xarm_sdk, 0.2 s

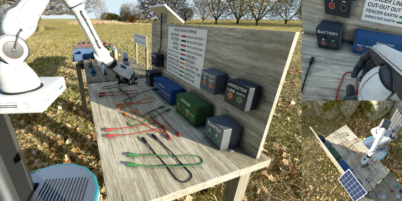R 513 404 68, -2 39 -92, 100 2 -1, 9, tips 24 45 155, 25 89 157, 9 62 105, -14 57 94, -31 55 85. Base. Camera 587 -822 495, 7 91 -42, 100 -8 0
arm.set_servo_cartesian([512.8, 403.8, 68.3, -179.5, -23.3, 91.2])
arm.set_gripper_position(56)
arm.move_thumb(24.4, 44.8, 154.5)
arm.move_index(25.0, 88.7, 156.8)
arm.move_middle(8.7, 61.7, 105.2)
arm.move_ring(-14.2, 57.3, 93.5)
arm.move_little(-30.7, 55.1, 84.5)
base.move(0.0, 0.0, 0.0)

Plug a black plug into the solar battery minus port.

arm.set_servo_cartesian([496.9, 412.7, 58.8, -179.6, -24.2, 98.7])
arm.move_thumb(24.4, 45.0, 154.5)
arm.move_index(25.1, 89.0, 156.0)
arm.move_middle(8.6, 62.3, 104.7)
arm.move_ring(-14.3, 58.0, 93.0)
arm.move_little(-30.4, 55.1, 84.6)
base.move(-0.1, 0.0, 0.0)
